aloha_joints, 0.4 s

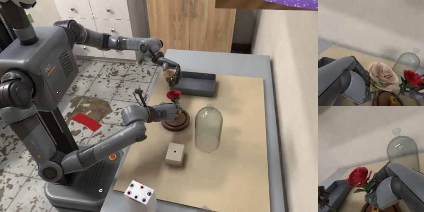R joints 15 22 -16 103 -135 45 -132, 585 14 119, 15 84 -53, 99 -14 6, 0, tips 17 39 123, 24 55 124, 6 51 125, -14 43 56. L joints 8 51 -9 108 -108 41 -133, 565 139 138, 16 -81 -57, -98 -20 0, 0, tips 16 -35 124, 23 -47 124, 6 -51 124, -14 -43 56. Torso joints 542. Base. Camera 711 -753 869, -17 70 -69, 98 17 -8
[0.134, 0.892, -0.159, 1.891, -1.886, 0.712, -2.326, 0.00, 0.016, -0.035, 0.124, 0.023, -0.047, 0.124, 0.006, -0.051, 0.124, -0.014, -0.043, 0.056, 0.265, 0.389, -0.273, 1.802, -2.348, 0.777, -2.305, 0.00, 0.017, 0.039, 0.123, 0.024, 0.055, 0.124, 0.006, 0.051, 0.125, -0.014, 0.043, 0.056, 0.542, 0.000, 0.000, 0.000]

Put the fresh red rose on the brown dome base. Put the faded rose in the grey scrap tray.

[0.134, 0.893, -0.159, 1.891, -1.886, 0.712, -2.326, 0.01, 0.018, -0.050, 0.119, 0.023, -0.045, 0.123, 0.006, -0.046, 0.122, -0.013, -0.043, 0.056, 0.257, 0.391, -0.285, 1.785, -2.341, 0.751, -2.319, 0.00, 0.018, 0.051, 0.119, 0.024, 0.049, 0.122, 0.006, 0.045, 0.122, -0.013, 0.043, 0.056, 0.542, 0.000, 0.000, 0.000]
